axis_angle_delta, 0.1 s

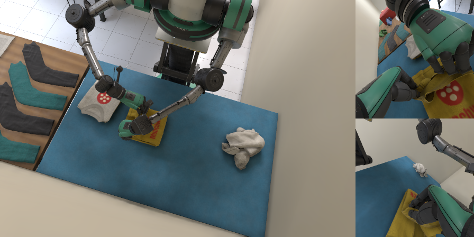R 431 -85 74, 0 25 -97, -1 97 25, 1, tips 16 35 125, 23 52 126, 3 51 126, -13 47 121, -28 49 109. L 565 -85 72, 0 15 -99, -1 99 15, 0, tips 13 -37 126, 18 -50 125, 4 -51 126, -13 -47 122, -28 -49 110. Base. Camera 807 115 1031, -36 -2 -93, -28 96 9

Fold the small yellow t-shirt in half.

right position: 0.0 -0.2 -1.0; rotation: 0.88 0.48 -0.05 0.5; gripper: 0.0; thumb: 0.2 2.4 -0.9; index: -0.3 -1.5 -0.6; middle: 0.1 -0.7 -0.4; ring: 0.0 0.0 0.0; little: 0.0 0.0 0.0
left position: 0.0 -0.2 -1.0; rotation: 0.93 0.36 0.10 0.4; thumb: 0.5 -3.0 -1.1; index: 0.1 1.4 -0.6; middle: 0.1 0.9 -0.5; ring: 0.0 0.0 0.0; little: 0.0 0.0 0.0
base: 0.0 0.0 0.0
